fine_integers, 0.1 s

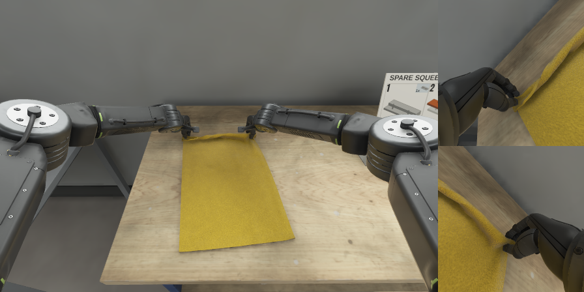R 694 -122 906, 10 1 -99, 99 9 10, 2, tips 12 30 104, 21 44 105, 5 44 105, -8 36 48, -18 34 44. L 695 125 905, 10 0 -99, -99 8 -10, 1, tips 10 -31 104, 21 -43 105, 6 -47 106, -8 -35 49, -18 -34 44. Base. Head 0 46. Camera 136 0 1420, 70 0 -72, 0 -100 0
69406,-12187,90591,20736,22664,1141,184,1220,2979,10408,2068,4406,10547,502,4439,10517,-839,3590,4846,-1784,3427,4417,69461,12464,90547,-20760,22558,-1133,104,1038,-3127,10426,2069,-4293,10505,646,-4688,10616,-844,-3517,4883,-1768,-3388,4427,0,0,0,-13,7982

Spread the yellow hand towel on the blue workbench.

68760,-12191,91002,20746,22658,1139,3471,1220,1379,10408,1968,6406,10447,502,6439,10417,-845,3428,5228,-1707,3288,4897,68722,12455,91063,-20765,22555,-1134,3365,1338,-1426,10426,2046,-6121,10489,446,-6388,10416,-853,-3380,5433,-1711,-3276,4973,1,16,0,-20,7981
